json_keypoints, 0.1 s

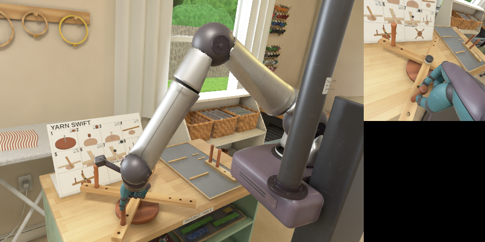R 255 460 936, 11 23 -97, 84 -54 -3, 7, tips 15 29 124, 17 58 126, 7 45 63, -10 43 56, -22 42 51. Camera -418 611 1479, 85 -40 -35, -40 -91 9
{"arm": {"points": [241.7, 432.6, 1052.4, 243.8, 467.6, 936.8, 266.5, 453.1, 936.0], "thumb": [15.5, 29.4, 124.3], "index": [17.0, 58.1, 126.2], "middle": [6.7, 44.6, 63.0], "ring": [-9.9, 42.9, 56.1], "little": [-21.9, 42.2, 50.7]}}

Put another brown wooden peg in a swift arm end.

{"arm": {"points": [241.7, 432.5, 1052.4, 238.4, 471.1, 937.0, 271.9, 449.6, 935.7], "thumb": [16.5, 19.4, 124.3], "index": [17.0, 72.1, 125.2], "middle": [6.8, 44.6, 65.0], "ring": [-9.9, 41.9, 58.1], "little": [-21.9, 41.2, 51.7]}}
